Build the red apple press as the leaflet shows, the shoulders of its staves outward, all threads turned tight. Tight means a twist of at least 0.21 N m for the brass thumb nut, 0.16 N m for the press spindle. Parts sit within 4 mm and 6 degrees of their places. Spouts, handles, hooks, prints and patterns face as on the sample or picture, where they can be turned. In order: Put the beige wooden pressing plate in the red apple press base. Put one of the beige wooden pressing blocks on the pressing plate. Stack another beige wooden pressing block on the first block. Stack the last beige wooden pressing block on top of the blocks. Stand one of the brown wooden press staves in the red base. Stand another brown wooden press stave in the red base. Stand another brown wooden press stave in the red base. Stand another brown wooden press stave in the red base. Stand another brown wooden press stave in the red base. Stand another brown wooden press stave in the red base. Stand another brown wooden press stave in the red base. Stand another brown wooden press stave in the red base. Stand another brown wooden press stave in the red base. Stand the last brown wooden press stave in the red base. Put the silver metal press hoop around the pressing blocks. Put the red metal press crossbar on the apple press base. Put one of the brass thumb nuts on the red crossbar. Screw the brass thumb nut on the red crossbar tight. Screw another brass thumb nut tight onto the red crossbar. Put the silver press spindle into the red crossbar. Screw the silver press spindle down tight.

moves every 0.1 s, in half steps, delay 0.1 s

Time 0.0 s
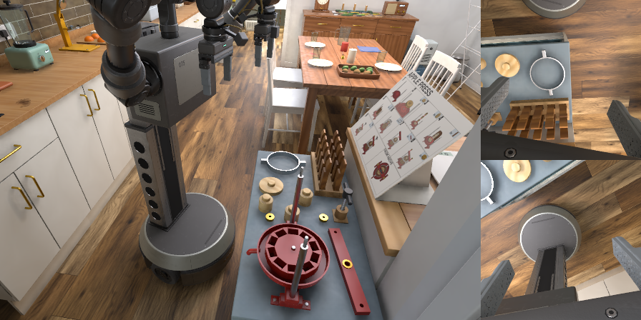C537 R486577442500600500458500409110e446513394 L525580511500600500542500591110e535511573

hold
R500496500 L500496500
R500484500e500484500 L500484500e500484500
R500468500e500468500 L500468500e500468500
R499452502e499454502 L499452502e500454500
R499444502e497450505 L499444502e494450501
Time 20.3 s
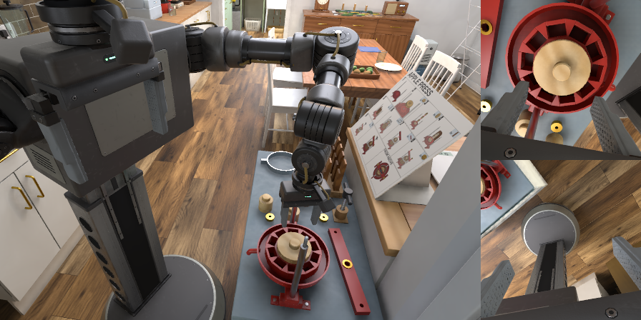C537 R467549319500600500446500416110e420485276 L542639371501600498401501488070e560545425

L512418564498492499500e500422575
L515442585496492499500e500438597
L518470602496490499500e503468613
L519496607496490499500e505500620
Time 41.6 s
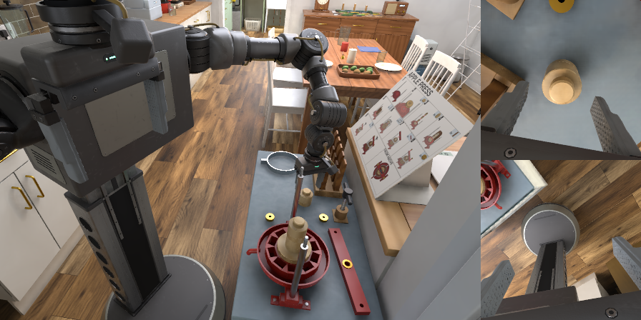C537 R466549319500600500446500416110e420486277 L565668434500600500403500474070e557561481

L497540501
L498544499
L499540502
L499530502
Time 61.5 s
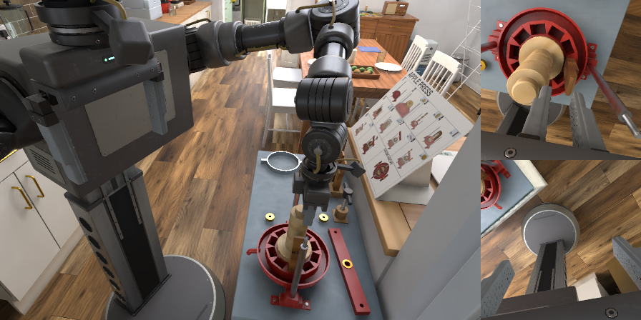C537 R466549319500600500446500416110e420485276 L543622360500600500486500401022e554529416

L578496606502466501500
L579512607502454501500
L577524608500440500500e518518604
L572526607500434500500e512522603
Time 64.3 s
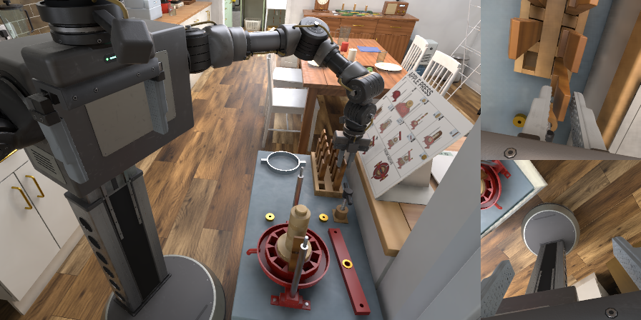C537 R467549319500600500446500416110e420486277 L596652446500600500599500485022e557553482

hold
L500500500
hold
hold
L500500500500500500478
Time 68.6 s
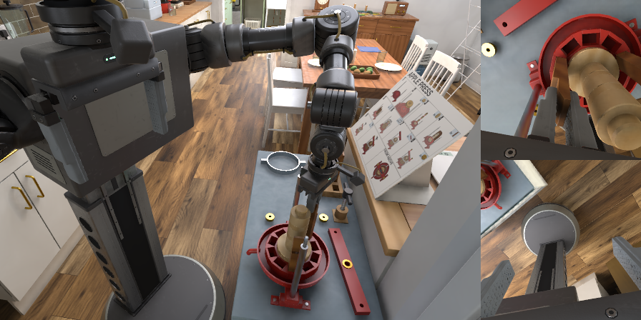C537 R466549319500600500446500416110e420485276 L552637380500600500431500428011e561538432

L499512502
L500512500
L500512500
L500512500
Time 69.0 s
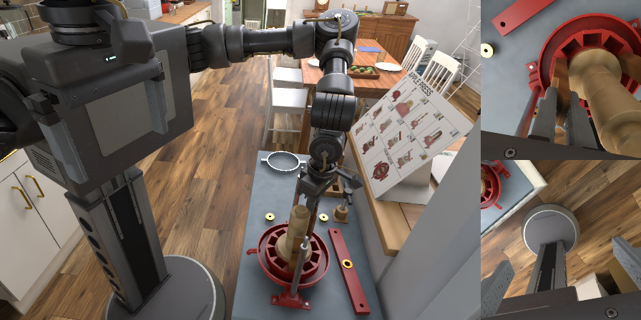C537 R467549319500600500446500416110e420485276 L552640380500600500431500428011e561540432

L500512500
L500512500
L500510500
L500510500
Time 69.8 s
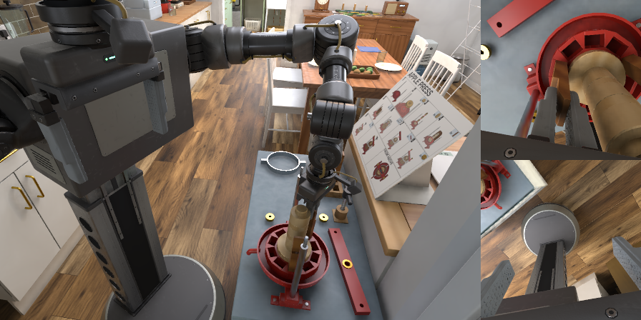C537 R466549319500600500446500416110e420485276 L552644380500600500431500428011e561543431

hold
hold
hold
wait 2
L500500500500500500511
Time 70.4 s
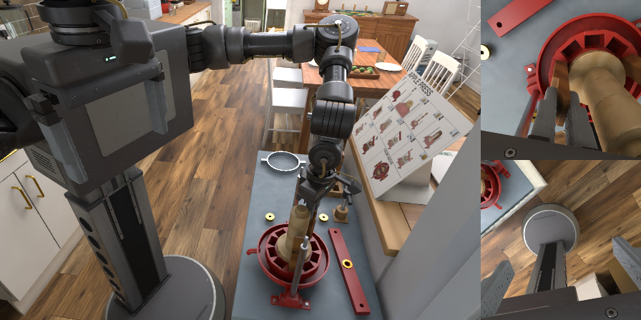C537 R466549319500600500446500416110e420485276 L552644380500600500431500428011e561543431

hold
hold
hold
L497500501
hold
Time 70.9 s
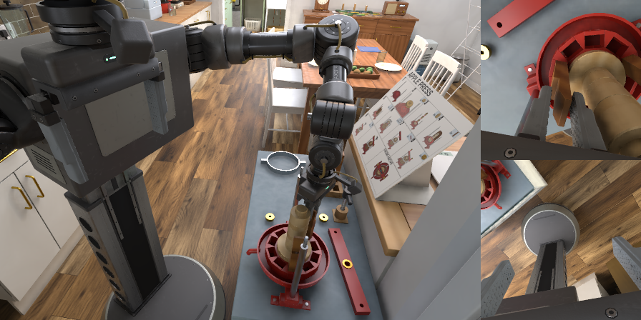C537 R467549319500600500446500416110e420485277 L552644380500600500431500428022e561543431

hold
hold
hold
hold
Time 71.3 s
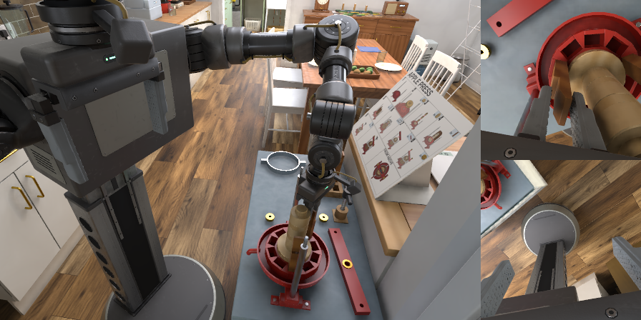C537 R466549319500600500446500416110e420485277 L552644380500600500431500428022e561543431

hold
hold
hold
hold
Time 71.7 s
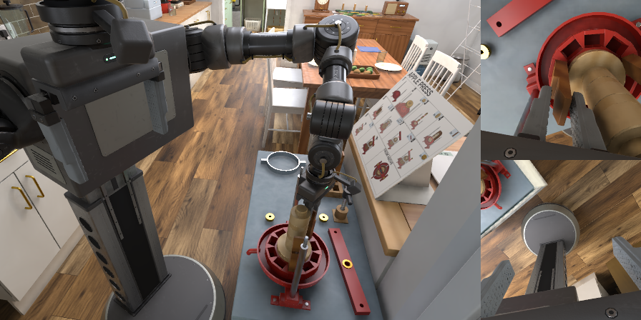C537 R466549319500600500446500416110e420485277 L552644380500600500431500428022e561543431

L500478500
L502454501
L505434511497492501500
L509432526500480500500
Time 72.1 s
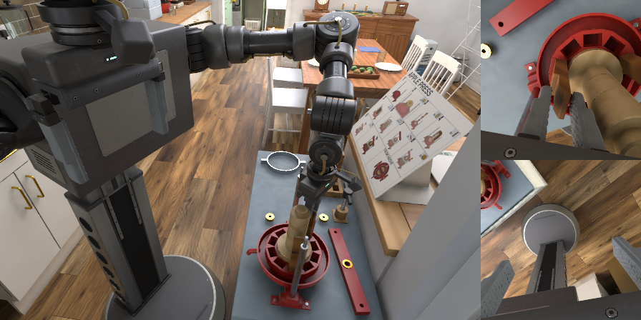C537 R467549319500600500446500416110e420485276 L552640380500600500431500428022e561540432

L524440557500462500500
L537456588500444500500
L550478614500422500500e503492620
L552492623500410500500e496502623
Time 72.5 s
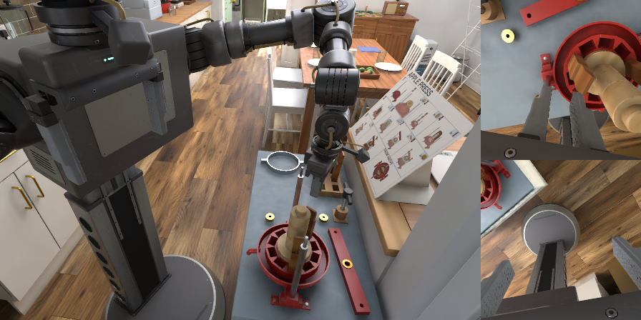C537 R466549319500600500446500416110e420485276 L556628390500600500450500414022e561534445

L554500626502400501500e490512624
L552504623499396502500e483520621
L551510617500396500500e479524609
L550516614500396500500e475526601
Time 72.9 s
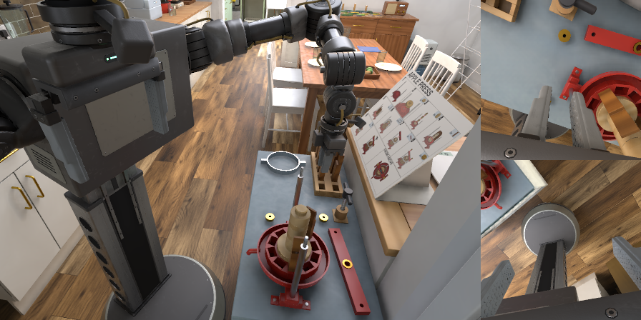C537 R467549319500600500447500416110e420485276 L566627414500600499513499401022e559536470

L552520615500396500500e472526587
L554526619502396501500
L553528621502404501500
L553532618500412500500
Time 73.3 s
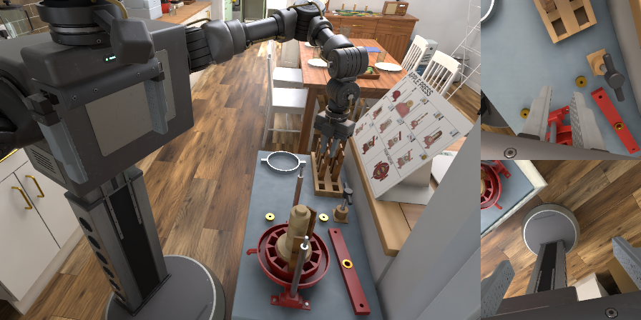C537 R466549319500600500446500416110e420485276 L576631437500600500575500434022e553541489

L545536604501430498500
L534542579501450498500
L520544545501472498500
L509540518501486498500
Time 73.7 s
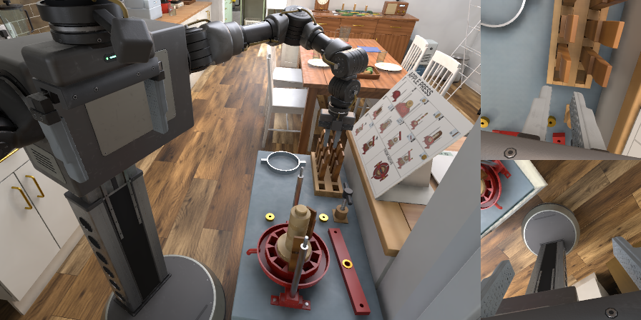C537 R466549319500600500446500416110e420485276 L585639458500600500598500479022e548547501

L503524502
L501510498500498500500
hold
hold
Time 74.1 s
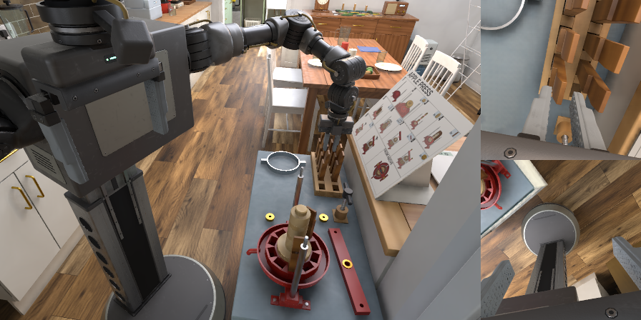C537 R467549319500600500446500416110e420485276 L586644461500600500599500486022e548550501

hold
L497510501
L496522499
L494534501e504508491
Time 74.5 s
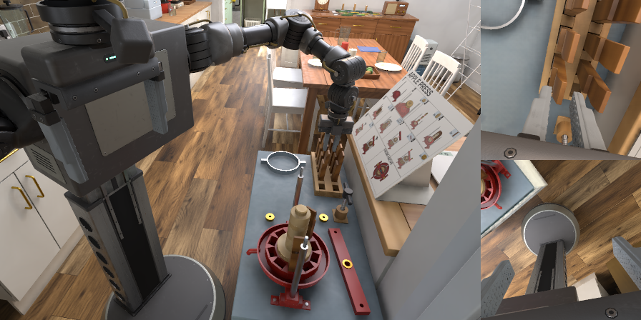C537 R467549319500600500446500416110e420485276 L586645461500600500599500486022e548550501

L498538499e507508490
L500534500
L500526500
L500514500
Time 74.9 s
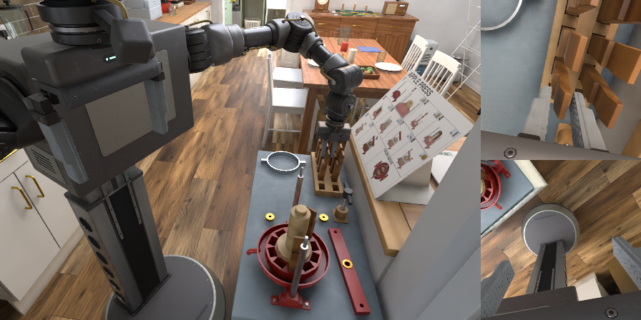C537 R467549319500600500446500416110e420485277 L585652461500600500599500486022e549552499

hold
hold
hold
L499500502500500500478
hold
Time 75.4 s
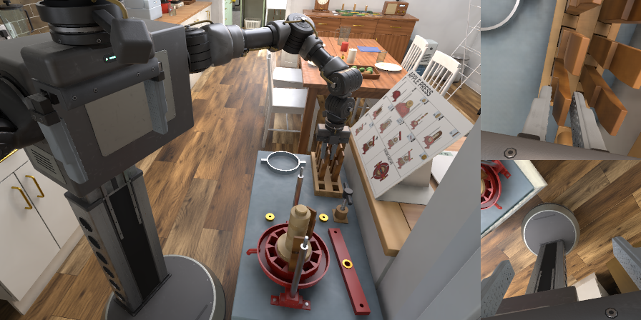C537 R466549319500600500446500416110e420485277 L585654461500600500599500486022e549553499

hold
L498498499
hold
hold
L500500500
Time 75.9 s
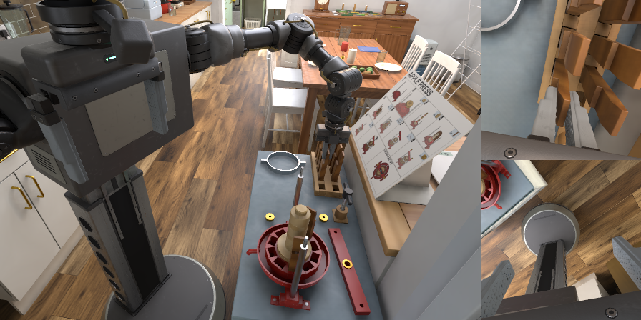C537 R467549319500600500446500416110e420485277 L585654461500600500599500486011e549553499

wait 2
L500476500
L499450497500504500500
L498418489500518500500
L492402476500536500500
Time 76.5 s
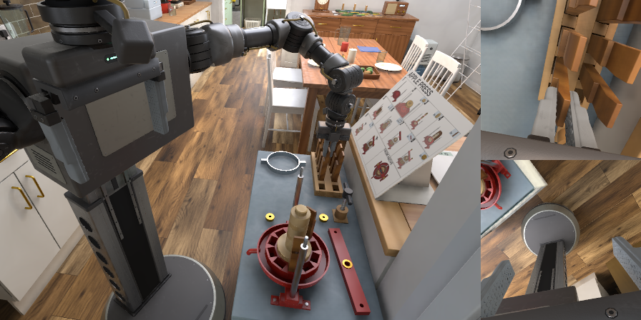C537 R467549319500600500446500416110e420485277 L586649461500600500599500485011e548551500

L486404447500560500500e506454485
L478424419502578501500e520452456
L474450395503594499500
L470474388501602498500
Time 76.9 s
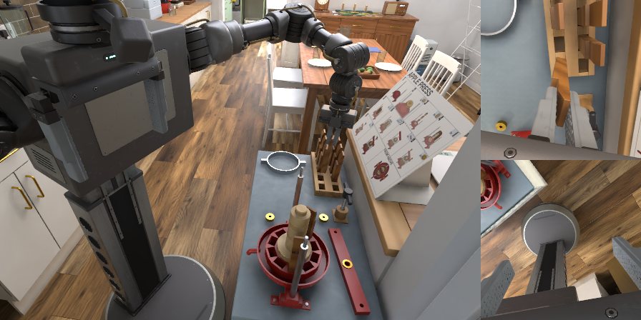C537 R466549319500600500446500416110e420485277 L583631451500600500587499450011e549543497

L468492387500604500500
L468500391499606502500e532480410
L473504394499604502500e528478410
L476504394500608500500
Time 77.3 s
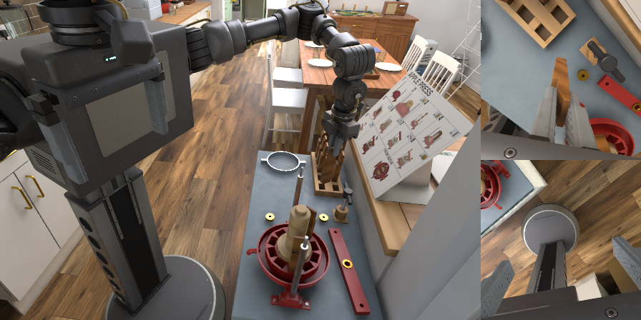C537 R467549319500600500446500416110e420485277 L577628429500600500533500406011e556538482

L477504395500606500500
L480502392498606499500
L476502389498606499500
L472504384500608500500e504488384
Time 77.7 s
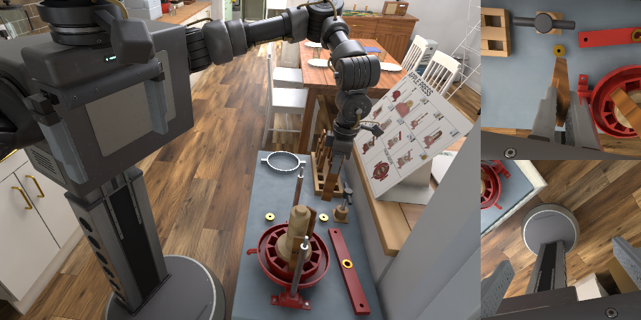C537 R467549319500600500446500416110e420485277 L573629408500600500462500408011e561535462

L464506379500604500500e497488377
L458508377500598500500e489488378
L450512393500580500500
L444514416500560500500
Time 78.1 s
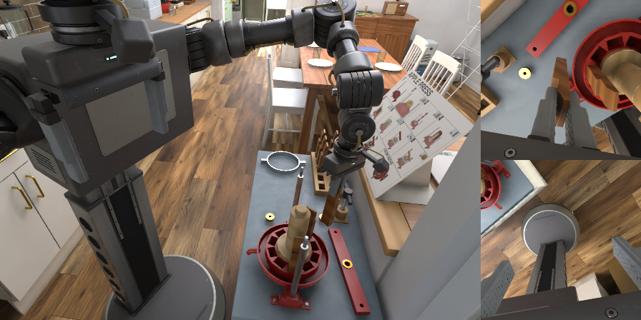C537 R467549319500600500447500416110e420485277 L567631384500600500411500455011e561533438

L446516448497534501500
L458514476497514501500
L477508494
L491504499
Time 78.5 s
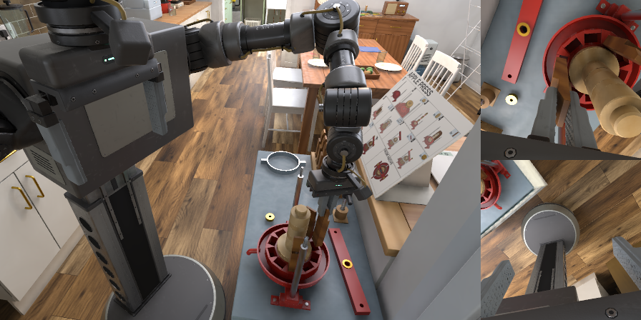C537 R466549319500600500446500416110e420485277 L557634372500600500401500483011e559534426

hold
hold
hold
L500502500
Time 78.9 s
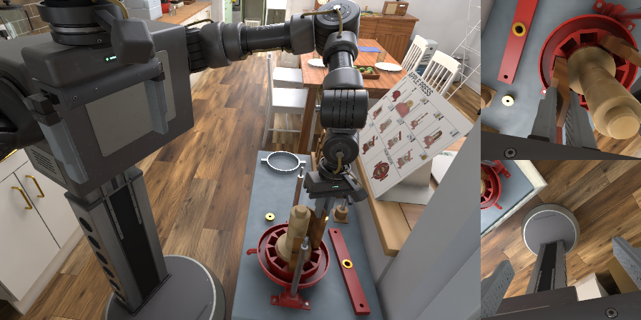C537 R467549319500600500446500416110e420485277 L556634372500600499402500483011e559535425

L500506500
L500510500
L500512500
L500512500
